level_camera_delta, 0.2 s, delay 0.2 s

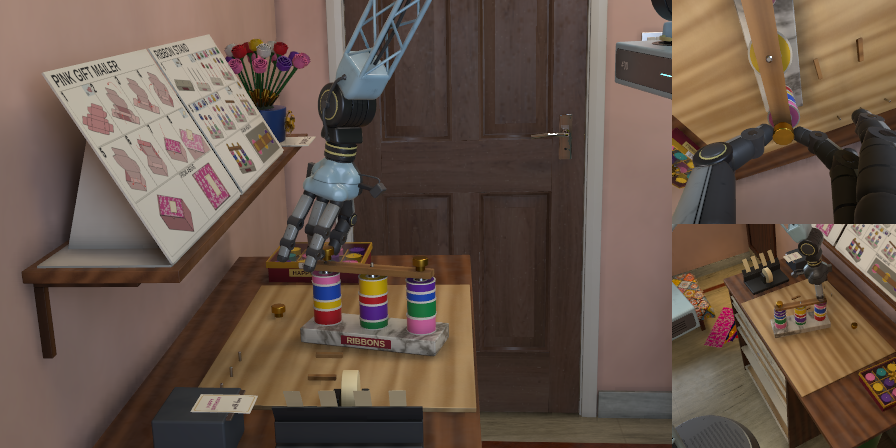R -39 487 1717, -18 98 6, -56 -5 -83, 23, tips 0 -26 175, 30 97 176, 0 21 177, -30 97 176. Camera 680, -1 25 97, 100 4 0

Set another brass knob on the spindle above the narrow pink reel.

R500499500500500500485t500512496i500500500m500481493r500500500
